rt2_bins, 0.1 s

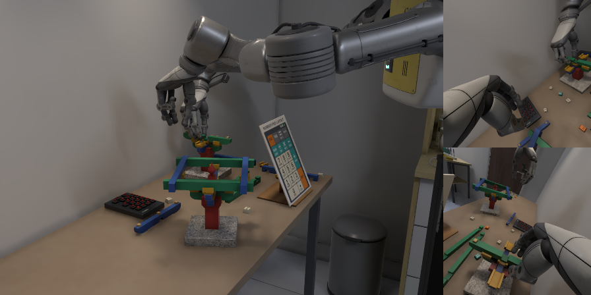R 643 -273 926, -18 12 -98, 49 87 2, 26, tips 15 30 134, 26 72 135, 7 73 135, -11 44 66. L 675 29 1043, -1 0 -100, -82 57 0, 25, tips 15 -30 134, 26 -71 136, 7 -72 136, -11 -43 71. Base. Camera 540 1076 1288, 2 -96 -29, -100 -2 0

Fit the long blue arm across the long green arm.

0 128 128 128 128 128 128 191 128 128 128 128 128 128 128 128 128 128 128 128 128 128 128 128 128 128 192 128 128 128 128 128 128 128 128 128 128 128 128 128 128 128
